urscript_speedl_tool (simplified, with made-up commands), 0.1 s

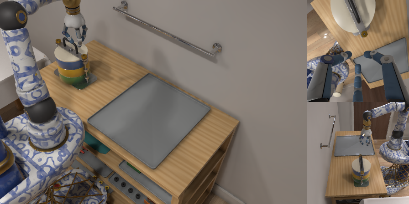R -306 807 1165, 0 100 1, 100 0 -10, 36, tips 0 -26 147, 22 13 147, -22 13 146. Base. Camera 1121, 4 71 70, 100 -5 0

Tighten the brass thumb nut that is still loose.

speedl(in_tool([-0.080, -0.005, -0.017, 0.00, 0.00, 0.00]), a=5)
rq_move(191)
set_thumb([0.000, 0.000, 0.000])
set_index([0.000, 0.000, 0.000])
set_middle([0.000, 0.000, 0.000])
set_base([0.000, 0.000, 0.00])
